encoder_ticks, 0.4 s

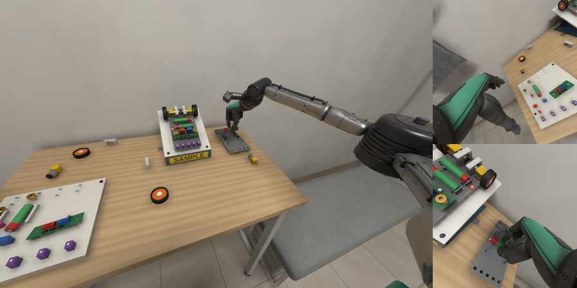R joints 101 52 -87 74 77 -57 21, 682 -311 946, 1 1 -100, 100 8 1, 5, tips 16 33 124, 16 60 125, 6 45 63, -10 43 56, -22 42 51. L joints 38 79 11 115 81 -96 22, 445 396 1104, 0 0 -100, -100 0 0, 96, tips 15 12 123, 21 -106 124, 4 -106 125, -12 -107 122, -28 -104 102. Torso joints 203. Base. Head -20 26. Camera 164 -32 1267, 75 -31 -58, -34 -94 6
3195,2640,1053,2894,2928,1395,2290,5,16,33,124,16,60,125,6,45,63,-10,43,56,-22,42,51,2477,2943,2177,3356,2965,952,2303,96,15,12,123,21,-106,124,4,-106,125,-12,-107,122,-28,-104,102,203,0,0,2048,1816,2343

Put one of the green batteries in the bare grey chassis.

3143,2590,1051,2781,2904,1453,2291,0,18,50,119,18,43,119,6,45,63,-10,44,55,-22,42,51,2475,2941,2182,3356,2964,949,2302,96,15,12,123,21,-106,124,4,-106,125,-12,-107,122,-28,-104,102,203,0,0,2048,1816,2343
